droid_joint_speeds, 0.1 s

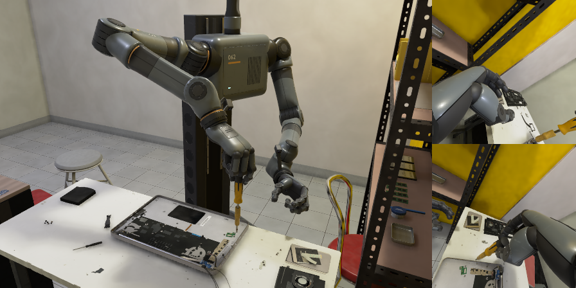R joints 61 109 -80 124 67 -31 43, 544 -391 203, 5 0 -100, 99 10 5, 6, tips 18 31 123, 25 62 124, 6 45 63, -14 43 56. L joints 23 3 -48 81 132 21 -19, 561 -226 81, 32 -95 -4, -94 -32 9, 40, tips 16 -18 123, 26 -75 124, 6 -75 124, -13 -40 67. Torso joints 608. Camera 1070 -865 582, -73 57 -38, 61 79 1

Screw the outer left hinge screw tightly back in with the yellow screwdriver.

[0.15, -0.14, 0.06, -0.61, 1.77, 0.03, -2.23, 1.00, 0.000, 0.000, 0.000, 0.000, 0.000, 0.000, 0.000, 0.000, 0.000, 0.000, 0.000, 0.000, 0.00, 0.00, 0.00, -0.01, 0.00, 0.00, 0.00, 0.58, 0.000, 0.000, 0.000, 0.000, 0.000, 0.000, 0.000, 0.000, 0.000, 0.000, 0.000, 0.000, 0.000]
